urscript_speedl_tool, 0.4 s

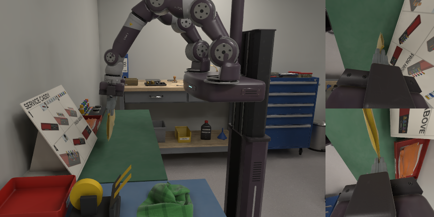R -236 261 1237, -10 99 -1, -99 -10 -11, 3. L -214 259 1053, -10 99 -1, -99 -10 -9, 3. Base. Camera 431, 0 22 97, 100 -1 0

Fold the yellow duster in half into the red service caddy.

speedl(in_tool([0.000, 0.000, 0.000, 0.00, 0.00, 0.00]), a=5) # right
rq_move(247) # right
speedl(in_tool([0.001, 0.000, 0.000, 0.00, 0.00, 0.00]), a=5) # left
rq_move(247) # left
set_base([0.000, 0.000, 0.000])
